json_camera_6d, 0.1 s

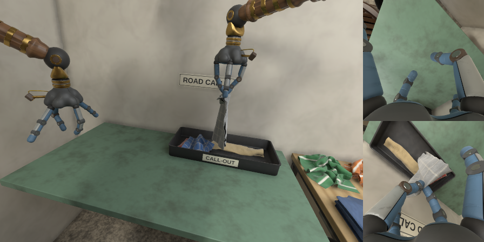R 198 -141 800, -7 93 35, -96 -15 22, 0, tips 0 -9 180, 115 0 177, 0 10 180, -116 0 177. L -475 34 767, -6 93 36, -93 -18 32, 55, tips 0 37 179, 146 0 157, 0 -37 179, -146 0 157. Base. Camera 485, 6 -93 -36
{"right": {"position": [0.198, -0.141, 0.800], "rotation": [-0.257, 0.326, -0.910, -0.964, -0.150, 0.218], "gripper": 0.000, "thumb": [0.000, -0.009, 0.180], "index": [0.115, 0.000, 0.177], "middle": [0.000, 0.010, 0.180], "ring": [-0.116, 0.000, 0.177]}, "left": {"position": [-0.475, 0.034, 0.767], "rotation": [-0.360, 0.320, -0.876, -0.931, -0.183, 0.316], "gripper": 0.055, "thumb": [0.000, 0.037, 0.179], "index": [0.146, 0.000, 0.157], "middle": [0.000, -0.037, 0.179], "ring": [-0.146, 0.000, 0.157]}, "base": [0.000, 0.000, 0.000]}

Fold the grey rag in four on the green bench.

{"right": {"position": [0.201, -0.135, 0.803], "rotation": [-0.257, 0.333, -0.907, -0.964, -0.147, 0.219], "gripper": 0.000, "thumb": [0.000, 0.005, 0.172], "index": [0.115, 0.000, 0.177], "middle": [0.000, -0.008, 0.170], "ring": [-0.115, 0.000, 0.177]}, "left": {"position": [-0.476, 0.034, 0.767], "rotation": [-0.361, 0.320, -0.876, -0.931, -0.183, 0.316], "gripper": 0.055, "thumb": [0.000, 0.037, 0.179], "index": [0.147, 0.000, 0.157], "middle": [0.000, -0.037, 0.179], "ring": [-0.146, 0.000, 0.158]}, "base": [0.000, 0.000, 0.000]}
